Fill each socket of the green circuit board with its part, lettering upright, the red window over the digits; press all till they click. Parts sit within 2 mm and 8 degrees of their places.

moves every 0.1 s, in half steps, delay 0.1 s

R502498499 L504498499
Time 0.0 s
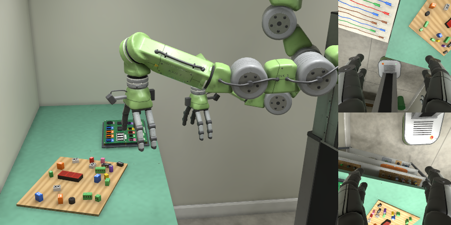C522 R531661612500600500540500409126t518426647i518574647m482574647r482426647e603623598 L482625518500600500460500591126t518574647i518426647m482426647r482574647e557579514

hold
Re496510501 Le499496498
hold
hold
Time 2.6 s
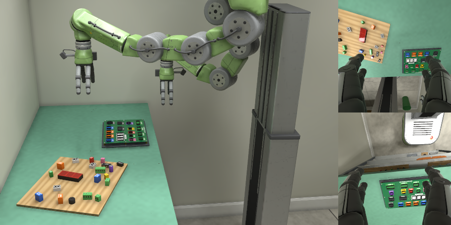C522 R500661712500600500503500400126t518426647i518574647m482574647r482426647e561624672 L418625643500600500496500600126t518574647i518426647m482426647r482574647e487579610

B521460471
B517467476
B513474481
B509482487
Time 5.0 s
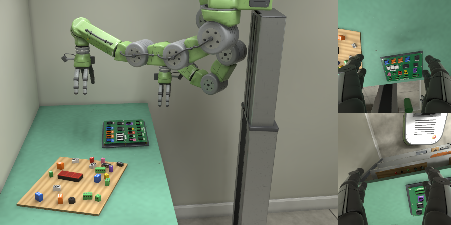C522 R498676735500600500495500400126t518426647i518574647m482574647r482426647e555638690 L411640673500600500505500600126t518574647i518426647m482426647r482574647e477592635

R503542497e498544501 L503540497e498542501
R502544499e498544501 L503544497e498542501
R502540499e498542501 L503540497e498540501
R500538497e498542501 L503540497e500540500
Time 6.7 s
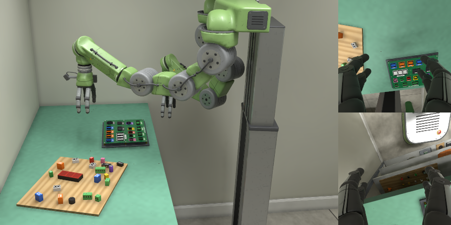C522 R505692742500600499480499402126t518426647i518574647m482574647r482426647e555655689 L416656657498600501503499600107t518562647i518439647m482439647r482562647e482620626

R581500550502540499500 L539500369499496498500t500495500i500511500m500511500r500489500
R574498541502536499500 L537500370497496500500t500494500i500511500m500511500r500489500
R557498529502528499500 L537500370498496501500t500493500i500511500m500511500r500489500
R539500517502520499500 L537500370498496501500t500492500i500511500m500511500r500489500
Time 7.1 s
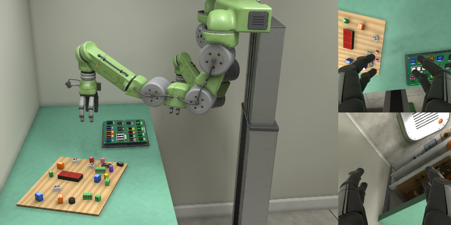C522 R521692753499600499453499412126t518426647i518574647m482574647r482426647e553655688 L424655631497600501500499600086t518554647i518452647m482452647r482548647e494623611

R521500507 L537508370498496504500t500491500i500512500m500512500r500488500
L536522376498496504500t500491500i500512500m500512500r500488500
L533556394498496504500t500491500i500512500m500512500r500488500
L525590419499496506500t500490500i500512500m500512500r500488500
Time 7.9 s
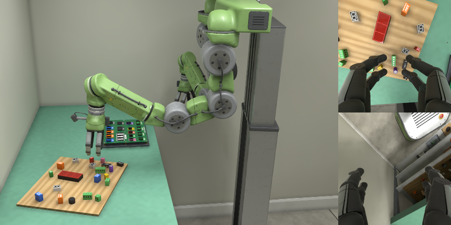C522 R526692755500600500446500416126t518426647i518574647m482574647r482426647e552655688 L434678593490600500496499600037t518529647i518476647m482476647r482524647e512644595

L503530500t500497500i500503500m500503500r500497500
Lt500496500i500502500m500502500r500498500
Lt500496501i500500501m500500501r500500501
Lt500495500
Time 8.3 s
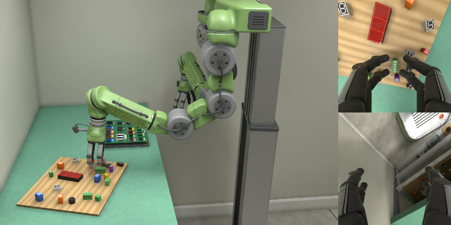C522 R526692755500600500446500416126t518426647i518574647m482574647r482426647e552655688 L434686593490599500496500600027t518524646i518481646m482481646r482519646e514648595

Lt500498500i500502500m500502500r500498500
Lt500495498i500508497m500508497r500492497
Lt500498500i500499500m500499500r500501500
Li500498501m500498501r500502501
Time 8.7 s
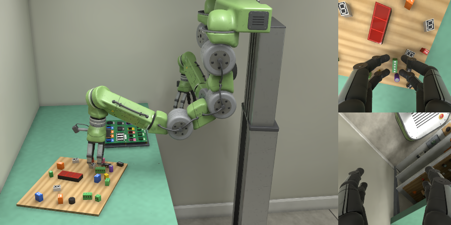C522 R526692755500600500446500416126t518426647i518574647m482574647r482426647e552655688 L434686593490599500496500600017t518519646i518485645m482485645r482515645e514648595

hold
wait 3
R503498500
L503498497
hold
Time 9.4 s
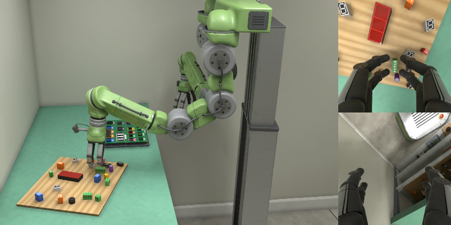C522 R526692755500600500446500416126t518426647i518574647m482574647r482426647e552655688 L435686593490599500496500600021t518519647i518481647m482481647r482519647e514648595

hold
hold
L501514502
L500530503500502500500t500498500i500502500m500502500r500498500
L500538503t500496499i500506498m500506498r500494498
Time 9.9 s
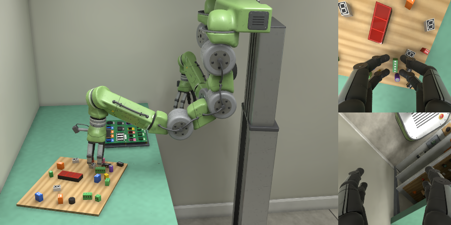C522 R526691755500600500446500416126t518426647i518574647m482574647r482426647e552655688 L435687593490599500496500600021t518519647i518481647m482481647r482519647e514649594

L501536502t500498500i500503500m500503500r500497500
L503524500i500501500m500501500r500499500
L502510499t500496499i500505499m500505499r500495499
L502502499t500498500i500502500m500502500r500498500
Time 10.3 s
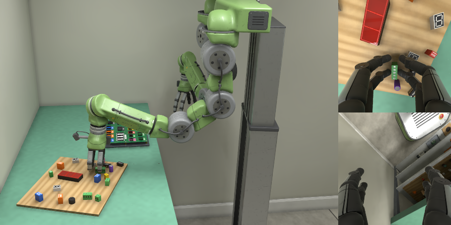C522 R526691755500600500446500416126t518426647i518574647m482574647r482426647e552655688 L434694593490599500497500600015t518516647i518485646m482485646r482515646e515652595

Lt500498499i500503499m500503499r500497499
Lt500497499i500506498m500507498r500493498
L503496500t500493497i500511495m500512495r500488495
L501476502m500512495r500488495
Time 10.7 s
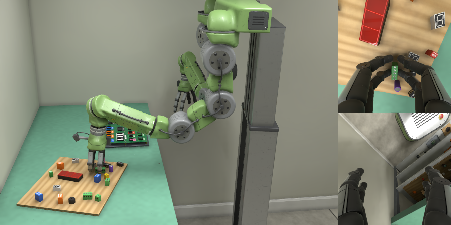C522 R526692755500600500446500416126t518426647i518574647m482574647r482426647e552655688 L435694593490599500497500600001t518510645i518493644m482487646r482513646e515652595

L503454507500496500500
L514448540500482500500t500501500i500499501m500507497r500493497
L524458575500466500500t500504502i500494503m500503499r500497499
R503500500 L530474601500456500500
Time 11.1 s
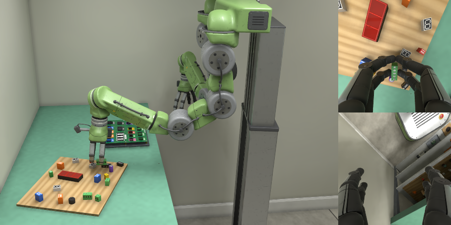C522 R526691755500600500446500416126t518426647i518574647m482574647r482426647e552655688 L437685601489599498485500599001t518510644i518494644m482487646r482513646e516649597

L532488613500450500500t500499500i500501500m500508497r500492497
L534496616500448500500t500495497i500507496m500512495r500488495
L534498616502448499500
L535500618502448499500t500497499i500504498e497494541
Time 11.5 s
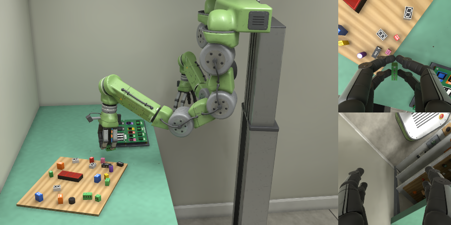C522 R526692756500600500446500416126t518426647i518574647m482574647r482426647e552655688 L443684625491599494450500587000t518508643i518495642m482487646r482513646e517650605

L535500618502448499500t500501501i500499501m500507497r500493497e495486545
Re500500500 L537500616500448500500t500504502i500494503m500503499r500497499e495478545
L539498615501448502500i500495502
L540498617503448500500t500499499i500501499m500508497r500492497
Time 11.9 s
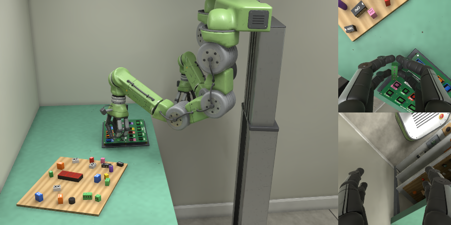C522 R526692756500600500446500416126t518426647i518574647m482574647r482426647e552655688 L449684646493599491425501566002t518511645i518492644m482487646r482513646e516647612

L538498618503448500500t500495498i500507497m500512495r500488495
L537498619503448500500
L539498620503448500500
L539498620503448500500t500501501i500499501m500507498r500493498
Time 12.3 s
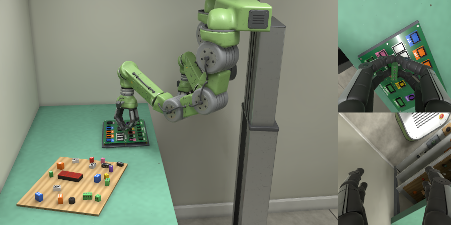C522 R526692756500600500446500416126t518426647i518574647m482574647r482426647e552655688 L457684672496599489406500534000t518508644i518495643m482487646r482513646e513644625

R503498497 L538498618503448500500t500504501i500495502m500503499r500497499
L536500612503452500500t500504501i500495502
L533506599503458500500t500503502i500493503m500500501r500500501
L523512571503468500500
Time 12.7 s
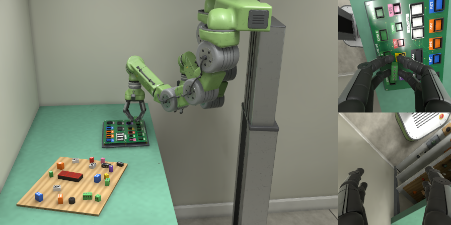C522 R526692756500600500446500416126t518426647i518574647m482574647r482426647e552655688 L465685698500599489400500496006t518513645i518490645m482486646r482514646e510639644

L515516544503478500500
L506512521r500498500
Lm500502500
hold
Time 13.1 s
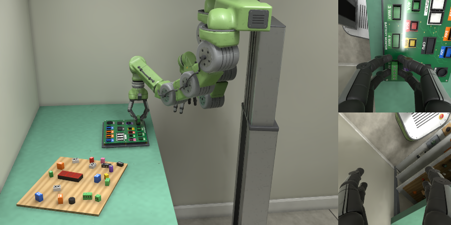C522 R526692756500600500446500416126t518426647i518574647m482574647r482426647e553655688 L467687705501599489401500486010t518513647i518487647m482486647r482514647e509637648

hold
Lr500498499
Lm500503499
Lr500497499
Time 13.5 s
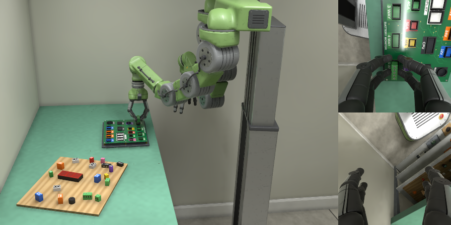C522 R526692756500600500446500416126t518426647i518574647m482574647r482426647e552655688 L467688705501599490401500487010t518513647i518487647m482486648r482514647e509637648

L502498496m500503498
hold
Lr500497499
Lm500503499
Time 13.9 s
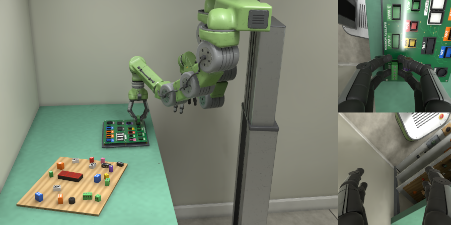C522 R526692756500600500446500416126t518426647i518574647m482574647r482426647e552655688 L467688705501599490401500487010t518513647i518487647m482486647r482514647e510637648

hold
L500500500
L498504501
L498508501r500496498
L502510499
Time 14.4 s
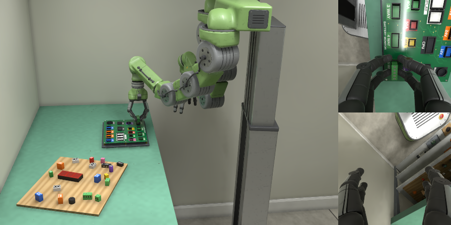C522 R526692756500600500446500416126t518426647i518574647m482574647r482426647e552655688 L467688705501599490401500487010t518513647i518487647m482486647r482514647e509637648

L502508499m500504499
L502506499
L500506497t500502500i500498500m500501499r500499499
hold
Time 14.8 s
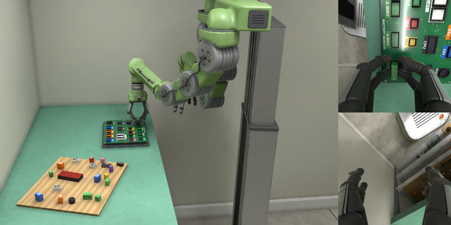C522 R526692756500600500446500416126t518426647i518574647m482574647r482426647e552655688 L467690705501599490401500487010t518513647i518487647m482486647r482513646e509637648

Lt500504500i500496500m500498499r500502499
L502498499m500498499r500503499
hold
Lm500498501r500502501
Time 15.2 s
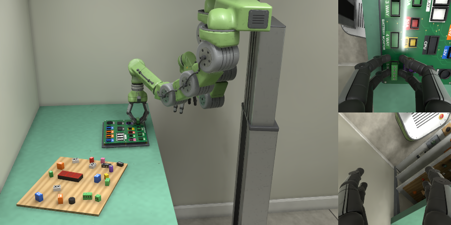C522 R526692756500600500446500416126t518426647i518574647m482574647r482426647e552655688 L467691705501599490401500487017t518517647i518483647m482485646r482515645e509637648

L501486492t500503500i500497500m500496501r500504501
L500466477
L494460448497504500500
L487470410496506498500
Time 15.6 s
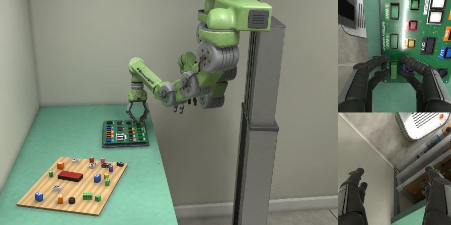C522 R526692756500600500446500416126t518426647i518574647m482574647r482426647e552655688 L466688704501599490401500487022t518519647i518481647m482481647r482519646e509638647

L482486381494508499500
L481494367494508499500
L481498364493508498500
L481498364493508498500
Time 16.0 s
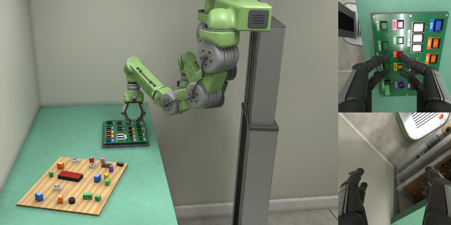C522 R526692755500600500446500416126t518426647i518574647m482574647r482426647e552655688 L463684682500599488400499492024t518520647i518480647m482480647r482520646e512642634

L481498367492508499500
L481500367492508499500
L479500365492508499500
L479500365493508501500
